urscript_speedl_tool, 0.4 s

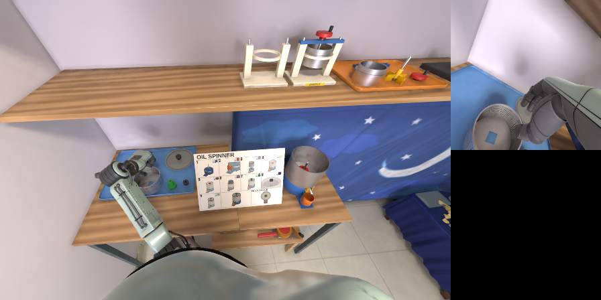R -393 674 503, -1 97 22, 7 -22 97, 42, tips 20 26 149, 31 87 150, 8 87 150, -13 48 80. Base. Head -30 47. Camera 1628, 0 73 68, 100 0 0

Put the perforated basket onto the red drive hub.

speedl(in_tool([0.053, -0.024, 0.074, 0.11, -0.08, 0.02]), a=5)
rq_move(161)
set_thumb([0.000, 0.000, 0.000])
set_index([0.000, 0.000, 0.000])
set_middle([0.000, 0.000, 0.000])
set_ring([0.000, 0.000, 0.000])
set_base([0.000, 0.000, 0.000])
set_head([0.00, 0.00])
